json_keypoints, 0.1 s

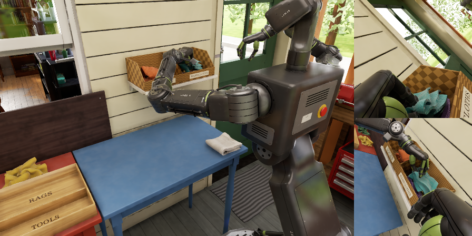R 446 -237 1228, 13 16 -98, 69 70 21, 28, tips 15 25 124, 21 68 125, 4 68 125, -12 68 121, -27 70 109. L 652 -37 1191, 41 -54 -73, -31 67 -67, 4, tips 14 -32 125, 22 -51 126, 1 -51 127, -13 -49 122, -28 -49 109. Base. Camera -411 733 1536, 75 -48 -46, -54 -84 -2
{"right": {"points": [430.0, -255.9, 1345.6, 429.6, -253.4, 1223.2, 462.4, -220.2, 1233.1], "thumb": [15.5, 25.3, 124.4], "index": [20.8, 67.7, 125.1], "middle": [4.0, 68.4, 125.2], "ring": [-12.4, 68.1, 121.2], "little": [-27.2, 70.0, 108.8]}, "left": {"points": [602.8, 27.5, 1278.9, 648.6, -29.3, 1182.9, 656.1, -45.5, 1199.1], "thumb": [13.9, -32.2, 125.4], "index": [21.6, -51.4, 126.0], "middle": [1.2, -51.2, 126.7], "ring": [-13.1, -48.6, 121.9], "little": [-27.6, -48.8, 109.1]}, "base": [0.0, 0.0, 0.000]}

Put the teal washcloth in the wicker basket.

{"right": {"points": [430.0, -256.0, 1345.6, 429.5, -253.6, 1223.2, 462.6, -220.1, 1233.2], "thumb": [15.3, 25.5, 124.4], "middle": [3.6, 69.0, 124.9], "little": [-27.2, 70.1, 108.8]}, "left": {"points": [601.9, 28.3, 1282.9, 647.7, -30.2, 1188.1, 653.8, -43.7, 1201.5], "thumb": [18.5, -69.3, 109.1], "index": [19.2, -31.7, 117.2], "middle": [4.7, -39.2, 120.5], "ring": [-12.7, -47.1, 121.3], "little": [-27.6, -48.7, 109.1]}}
